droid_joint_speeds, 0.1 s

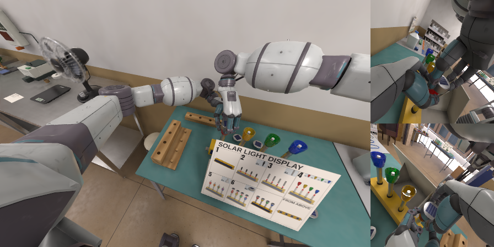R joints 112 21 -102 93 123 -104 -129, 573 -18 264, -1 -1 -100, -93 -36 1, 50, tips 21 22 153, 33 95 154, 9 90 154. L joints 85 31 -82 77 143 -79 -21, 586 -24 223, -88 -19 -44, -21 98 0, 22, tips 22 -28 153, 23 -85 155, 9 -56 79. Torso joints 520. Base. Camera 159 28 691, 62 23 -75, 35 -94 0

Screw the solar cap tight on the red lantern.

[-0.02, 0.22, 0.02, -0.04, 0.36, 0.47, 0.89, 0.72, 0.000, 0.025, -0.007, -0.001, -0.015, -0.002, -0.005, -0.021, -0.008, 0.00, -0.01, 0.00, 0.00, 0.00, 0.01, 0.01, 0.94, 0.000, 0.000, 0.000, 0.000, 0.000, 0.000, 0.000, 0.000, 0.000, 0.000, 0.000, 0.000, 0.00]
